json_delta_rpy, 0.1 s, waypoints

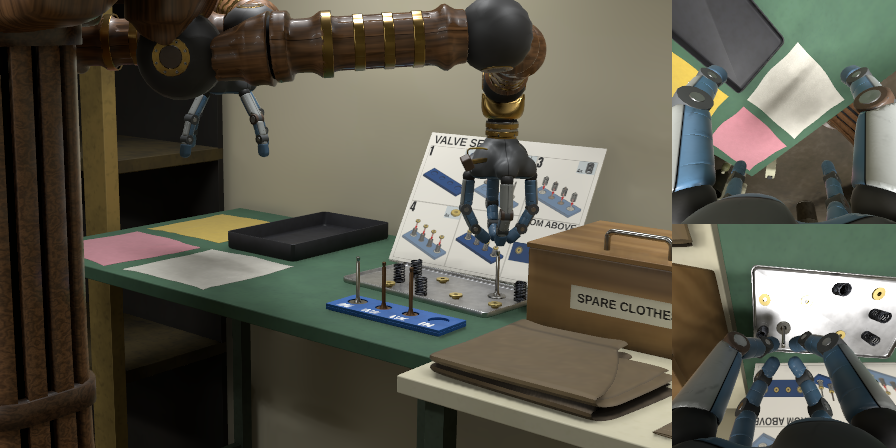R 723 -383 965, -1 0 -100, 71 70 -1, 26, tips 0 -23 179, 23 0 179, 0 23 179, -23 0 179. L 587 199 1094, 0 0 -100, 0 -100 0, 195, tips 0 110 179, 110 0 179, 0 -110 179, -110 0 179. Base. Camera -951 -1441 1377, 74 64 -20, 66 -75 0

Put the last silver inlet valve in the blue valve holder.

{"right": {"position": {"x": 1.3, "y": -0.8, "z": -33.6}, "rotation": {"roll": -0.3, "pitch": -0.5, "yaw": 0.5}, "thumb": {"thumb_x": 0.0, "thumb_y": 0.2, "thumb_z": 0.6}, "index": {"index_x": -0.1, "index_y": 0.0, "index_z": 0.6}, "middle": {"middle_x": 0.0, "middle_y": 0.7, "middle_z": 0.2}, "ring": {"ring_x": -0.1, "ring_y": 0.0, "ring_z": 0.0}}, "left": {"position": {"x": 0.3, "y": -0.1, "z": 0.0}, "rotation": {"roll": 0.2, "pitch": 0.1, "yaw": 0.2}}, "base": {"forward": -0.7, "left": -0.4, "turn_left": -0.1}}
